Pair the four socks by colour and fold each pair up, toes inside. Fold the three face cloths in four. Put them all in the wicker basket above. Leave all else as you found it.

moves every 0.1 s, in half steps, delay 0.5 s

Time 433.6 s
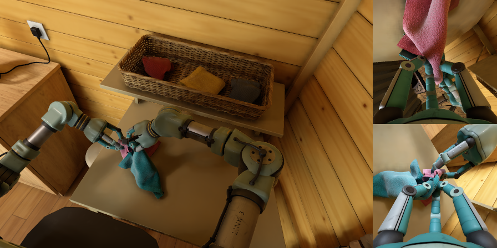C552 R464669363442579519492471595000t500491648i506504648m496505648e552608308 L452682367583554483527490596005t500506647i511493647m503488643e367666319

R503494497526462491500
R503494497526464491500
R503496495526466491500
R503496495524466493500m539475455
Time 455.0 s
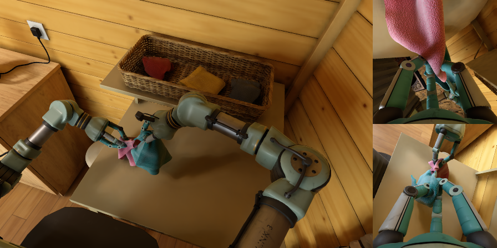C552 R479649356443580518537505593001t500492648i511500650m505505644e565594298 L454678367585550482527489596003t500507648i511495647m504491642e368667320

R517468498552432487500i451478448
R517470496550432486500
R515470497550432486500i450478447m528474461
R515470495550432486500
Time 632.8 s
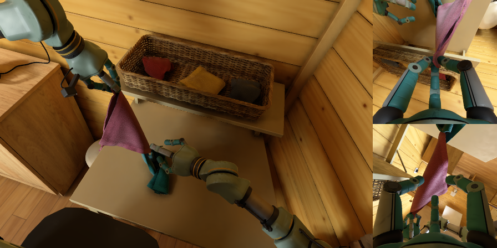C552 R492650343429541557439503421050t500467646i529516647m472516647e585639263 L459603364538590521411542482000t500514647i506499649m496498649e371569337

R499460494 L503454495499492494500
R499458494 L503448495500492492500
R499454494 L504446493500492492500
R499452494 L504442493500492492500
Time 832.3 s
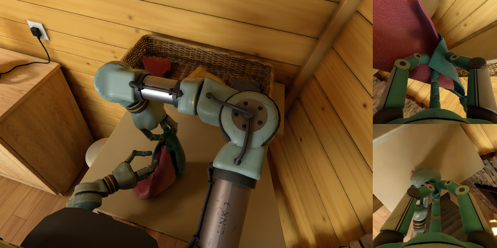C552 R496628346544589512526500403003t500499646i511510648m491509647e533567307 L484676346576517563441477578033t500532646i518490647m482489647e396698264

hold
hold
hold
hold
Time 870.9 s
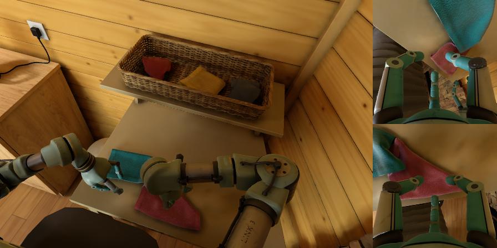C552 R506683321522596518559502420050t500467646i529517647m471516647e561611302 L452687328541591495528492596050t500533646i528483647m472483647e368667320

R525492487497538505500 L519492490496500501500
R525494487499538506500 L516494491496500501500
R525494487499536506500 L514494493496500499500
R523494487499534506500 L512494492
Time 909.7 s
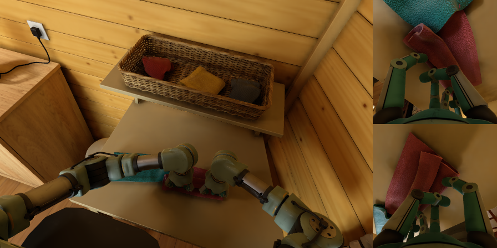C552 R542705334501600508488508401032t500523616i521513647m479512646e582628275 L510705339502600508518492598032t500477616i522487646m479488647e440659325

Lt500526525
Lt500527523
Lt500521514
Lt500512507
Lt500507504
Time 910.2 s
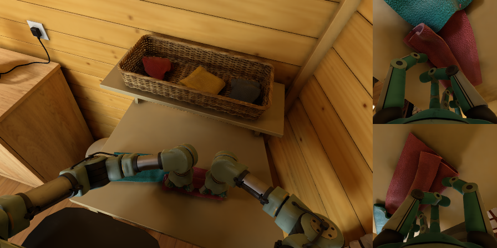C552 R542705334501600508488508401032t500523616i521513647m479512646e583628274 L510705339502600508518492598032t500477616i522487646m479488647e440659325

Lt500503502
hold
hold
hold
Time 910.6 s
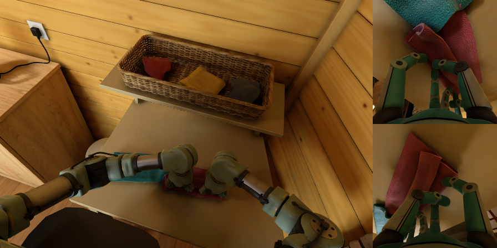C552 R542705333501600508488508401032t500523616i521513647m479512646e583628274 L510705339502600507518492598020t500505642i522487646m479488647e440659325

Rt500494510
Rt500478524
Rt500478519
Rt500478514
Rt500478509
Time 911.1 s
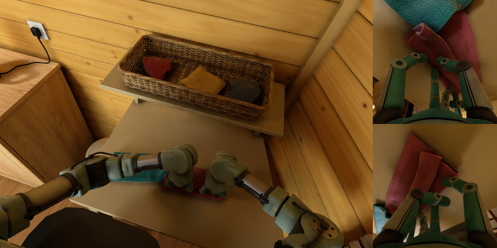C552 R542705333501600508488508401032t500523616i521513647m479512646e583628274 L510705339502600507518492598025t500511646i522487646m479488647e440659325

Rt500485505
Rt500494499
Rt500499498
Rt500494503
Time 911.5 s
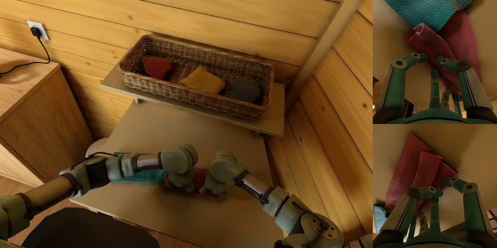C552 R542705334501600508488508401021t500506636i521513647m479512646e583628275 L510705339502600507518492598025t500511646i522487646m479488647e440659325

hold
hold
hold
R498500498
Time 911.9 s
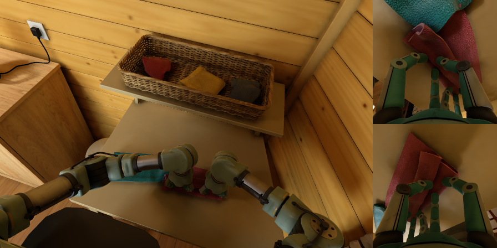C552 R542705334501600508488508401026t500487643i521513647m479512646e583628275 L510705339502600507518492598025t500511646i522487646m479488647e440659325

R498504498
R498510498
R498514498
R497516497
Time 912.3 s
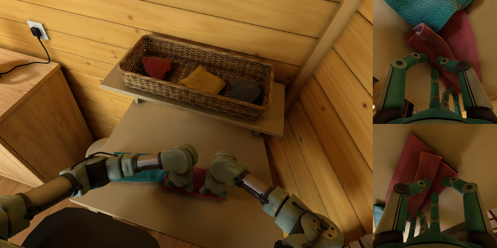C552 R542705334501600508488508401029t500481646i521513647m479512646e583628275 L510705339502600507518492598025t500511646i522487646m479488647e440659325

R496516499
R496514499
R498510500
hold
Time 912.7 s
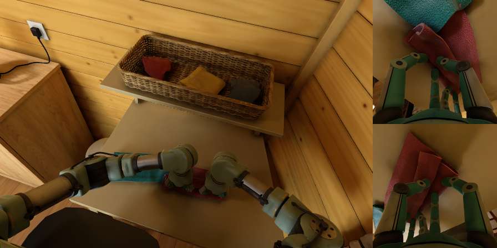C552 R543706333501600508488508401030t500481646i521513647m479512646e583628274 L510705339502600508518492598025t500511646i522487646m479488647e440659325

hold
hold
Rt500479501
Rt500472503
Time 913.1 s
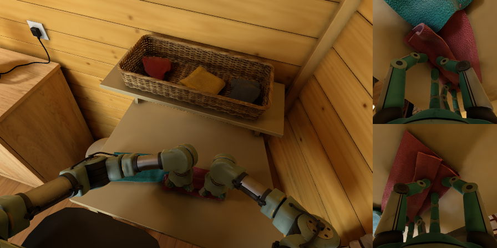C552 R542709333501600508488508401029t500481646i521513647m479512646e582630274 L510705339502600508518492598025t500511646i522487646m479488647e440659325

Rt500467503
Rt500467499
Rt500473498
Rt500482498
R497500497
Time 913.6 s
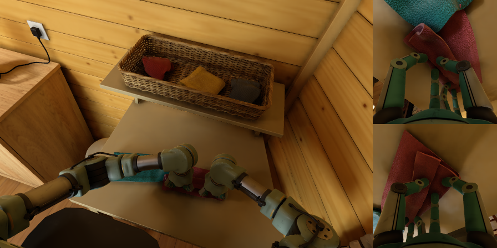C552 R542710333501600508488509401036t500472647i521512647m479512646e582630274 L510705339502600508518492598025t500511646i522487646m479488647e440659325

hold
hold
R496496499 L490494498500500498500
R496492499 L482488496499500494500e481512502
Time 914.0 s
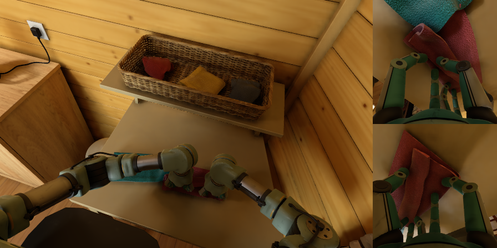C552 R542710333501600508488508401061t500433647i521512647m479512646e582630274 L510705339502600507518492598025t500511646i522487646m479488647e440659325

R496486499 L467482493498500489500
R496482501 L455476490495500485500
R495478503 L445472488494502480500
R495480505 L439468487492502478500
R492484507500496500500 L437468487492502478500
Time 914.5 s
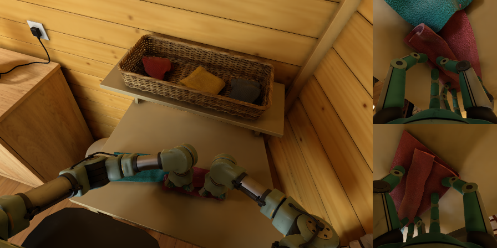C552 R542709333501600508488508401064t500428647i521512647m479512646e582630275 L510705339502600508518492598025t500511646i522487646m479488647e440659325

R492488509500494500500 L441470487494500480500
R492492510500492500500 L453476490495500485500
R492494510502492498500 L465482490496500489500
R494496507
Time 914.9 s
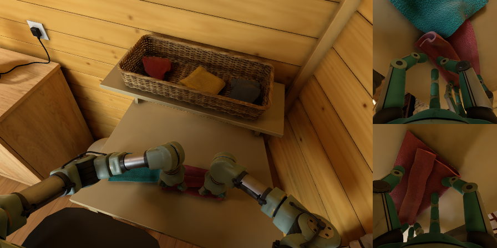C552 R542707334501600508488508401064t500428647i521512647m479512646e582629275 L503701338511599505518493598025t500511646i522487646m479488647e431662327

hold
L497496497
hold
hold
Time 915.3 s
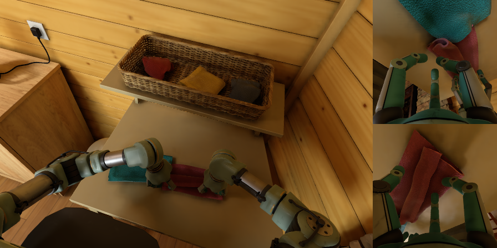C552 R541706336501600508491508401064t500428647i521512647m479512646e582628276 L495697336522597502518494598025t500511646i522487646m479488647e417665329

Rt500501500i511506500m490506500
Rt500495501i515509501m484509501
Rt500495501i515509501m484509501
Rt500494500i516509499m484510500
Rt500491498m489507499
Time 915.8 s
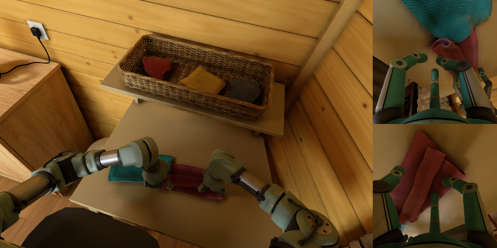C552 R541706336501600509493509401064t500428647i521512647m479512646e581628277 L493696335524597501518494598025t500511646i522487646m479488647e414665329

Rt500490497
hold
Rt500496499
hold
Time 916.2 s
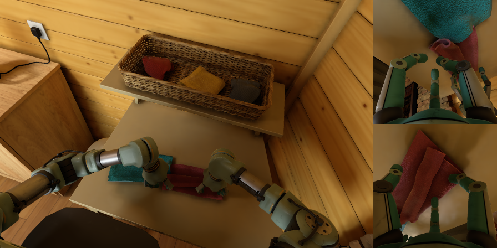C552 R541706336501600509493509401090t500424648i536521648m464521648e581628277 L493696335524597501518494598025t500511646i522487646m479488647e414665330

Rt500501500
hold
Rt500502500
hold
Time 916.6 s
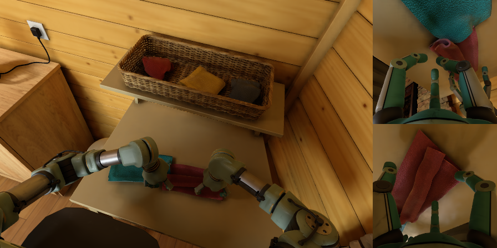C552 R541706336501600509493509401111t500414645i545526646m455526647e581628277 L493696335524597501518494598025t500511646i522487646m479488647e414665330

hold
R496500501
R495504503
R492508507
R492512509
R492512510
R494510511
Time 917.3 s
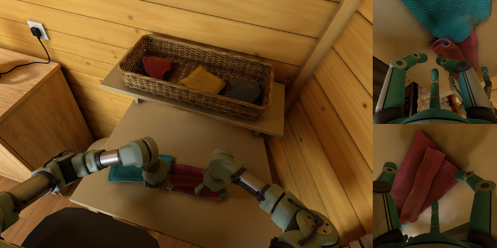C552 R541706336501600509493509401110t500415645i545526646m455526646e581628277 L493696335524597501518494598025t500511646i522487646m479488647e414665330

R494504511
R497500512
R497498512
R497498512
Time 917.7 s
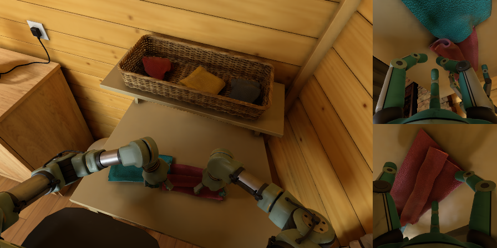C552 R540707338501600509493509401110t500415645i545526646m455526646e580629278 L493696335524597501518494598025t500511646i522487646m479488647e414665330

R499498514
R499496514
R499496514
R499496514
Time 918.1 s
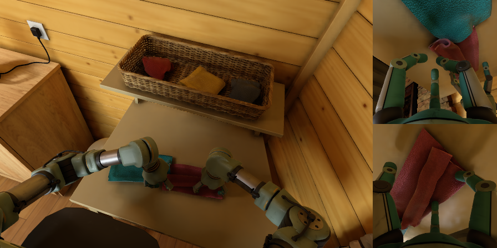C552 R540709340501600509493509401110t500415645i545526646m455527646e579631279 L493696335524597501518494598025t500511646i522487646m479488647e414665330

R499498514500500500500
R499498514
R499496516
R499494516502500500500
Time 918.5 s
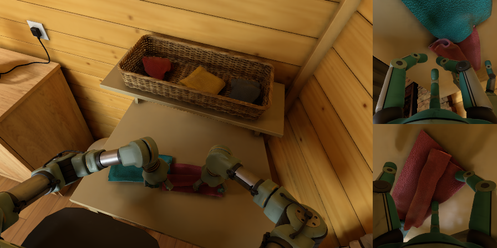C552 R540709342501600509493509401110t500415645i545526646m455527646e578631281 L493696335524597501518494598025t500511646i522487646m479488647e414665330

R498492518506500499500
R500492518508500500500
R501490516508500500500
R501490515508500500500
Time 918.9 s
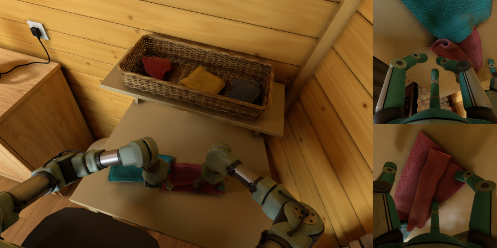C552 R540709344501600509493509401110t500415645i545526646m455527646e577631282 L493696335524597501518494598025t500511646i522487646m479488647e414665330

R499490512506500499500
R498492508506500499500
hold
R498496502
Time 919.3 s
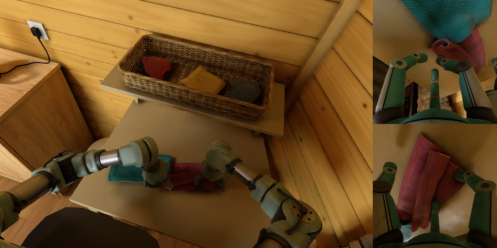C552 R540708348501599512493512401110t500415645i545526646m455527646e576631283 L493696335524597501518494598025t500511646i522487646m479488647e414665330

hold
hold
hold
R498500498
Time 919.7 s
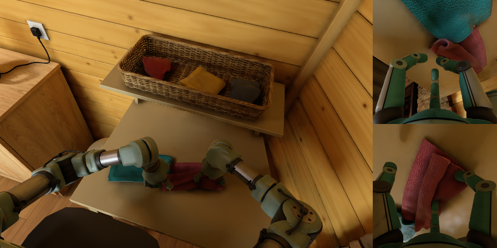C552 R540707350501599515493515401110t500415645i545526646m455527646e576631283 L493696335524597501518494598025t500511646i522487646m479488647e414665330

R498504498498500500500
R497508497
R497510495496500499500
R495506493
R496502489498502500500
R497500487498504500500
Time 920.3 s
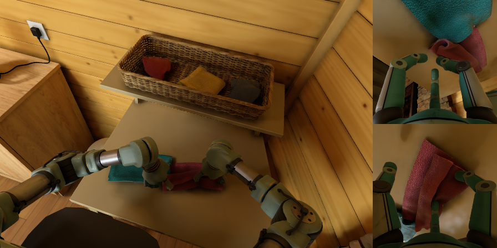C552 R540707350501599516493516402110t500415645i545526646m455527646e576631283 L493696335524597501518494598025t500511646i522487646m479488647e414665330

R498500483
R498500479498504500500
R497500475498504500500
R498500471498506500500
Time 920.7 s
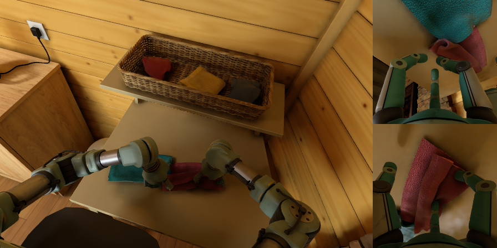C552 R540709350501599514493514401110t500415645i545526646m455526646e575632283 L493696335524597501518494598025t500511646i522487646m479488647e414665330

R496500471498506502500
R498500471498506502500
R498498471
R498498471498504500500
